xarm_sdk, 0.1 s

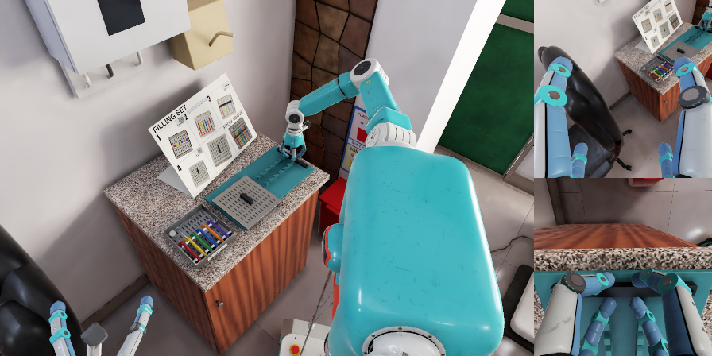R 310 -612 786, 0 -1 -100, -24 97 -1, 28, tips 0 -21 123, 21 0 123, 0 20 122, -20 0 123. L 440 329 1301, 47 -71 -52, -62 -69 38, 126, tips 0 73 123, 73 0 123, 0 -73 123, -73 0 123. Base. Camera 202 442 1792, 13 -66 -74, -98 -21 1
right.set_servo_cartesian([310.2, -612.2, 786.0, -179.7, -0.3, -166.3])
right.set_gripper_position(188)
right.move_thumb(0.0, -21.4, 123.0)
right.move_index(21.4, 0.0, 123.2)
right.move_middle(0.0, 19.9, 122.4)
right.move_ring(-20.4, 0.0, 122.6)
left.set_servo_cartesian([440.5, 329.3, 1300.6, 144.1, -50.0, -12.9])
left.set_gripper_position(850)
left.move_thumb(0.0, 72.7, 123.1)
left.move_index(72.8, 0.0, 123.1)
left.move_middle(0.0, -72.8, 123.1)
left.move_ring(-72.8, 0.0, 123.1)
base.move(0.0, 0.0, 0.0)

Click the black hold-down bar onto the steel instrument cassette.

right.set_servo_cartesian([310.4, -610.3, 784.5, -179.8, -0.4, -166.3])
right.set_gripper_position(200)
right.move_thumb(0.0, -21.5, 123.0)
right.move_middle(0.0, 21.9, 123.0)
right.move_ring(-22.4, 0.0, 123.6)
left.set_servo_cartesian([440.9, 329.4, 1300.3, 144.0, -50.0, -12.9])
base.move(-0.2, -0.1, 0.0)
